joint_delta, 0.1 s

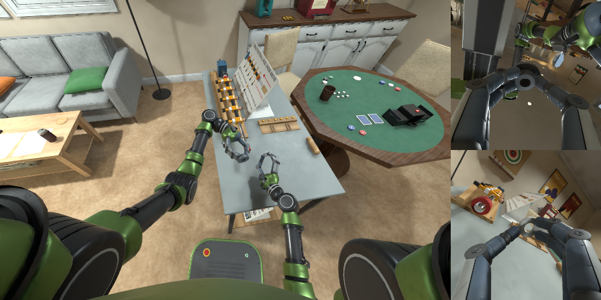R joints 3 -24 114 62 -40 -19, 532 -161 887, 98 8 18, -7 -72 69, 20, tips 0 -17 144, 12 21 146, -12 20 147. L joints -11 33 65 82 -108 -162, 473 -34 983, -92 -40 1, 38 -88 -28, 22, tips 0 21 145, 12 -16 146, -12 -20 146. Torso joints 548. Base. Camera 104 10 1543, 57 3 -82, 6 -100 0

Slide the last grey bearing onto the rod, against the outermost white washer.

R505501498505496495485t500506498i500493498m500493498 L498501498498502500485t500494499i500504499m500505498 B499523486
